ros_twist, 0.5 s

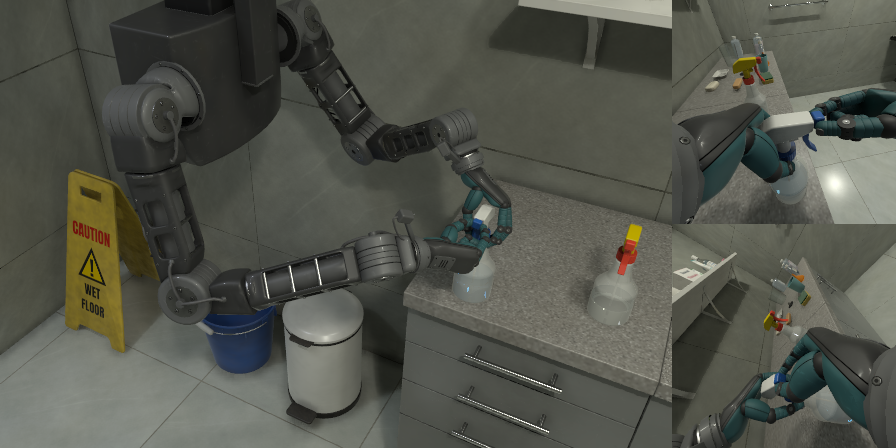R 565 6 1041, 4 100 0, 95 -4 -31, 3, tips 13 34 124, 17 59 125, 6 44 69, -10 40 61. L 565 57 979, 0 -45 -89, -99 -9 5, 22, tips 15 -29 124, 21 -65 125, 3 -68 125, -12 -61 122. Base. Camera 793 -972 1759, -38 71 -59, 88 47 -1

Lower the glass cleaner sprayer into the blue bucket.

right_twist: {linear: {x: -0.001, y: 0.001, z: -0.002}, angular: {x: 0.08, y: 1.85, z: 0.00}}
right_gripper: {position: 0.000}
right_thumb: {thumb_x: 0.005, thumb_y: 0.001, thumb_z: -0.001}
right_index: {index_x: 0.000, index_y: 0.000, index_z: 0.000}
right_middle: {middle_x: 0.000, middle_y: 0.000, middle_z: -0.006}
right_ring: {ring_x: 0.000, ring_y: 0.002, ring_z: -0.003}
left_twist: {linear: {x: 0.000, y: 0.000, z: 0.000}, angular: {x: 0.00, y: 0.00, z: 0.00}}
left_gripper: {position: 0.007}
left_thumb: {thumb_x: 0.000, thumb_y: 0.000, thumb_z: 0.000}
left_index: {index_x: 0.000, index_y: 0.000, index_z: 0.000}
left_middle: {middle_x: 0.000, middle_y: 0.000, middle_z: 0.000}
left_ring: {ring_x: 0.000, ring_y: 0.000, ring_z: 0.000}
cmd_vel: {linear: {x: 0.000, y: 0.000}, angular: {z: 0.000}}
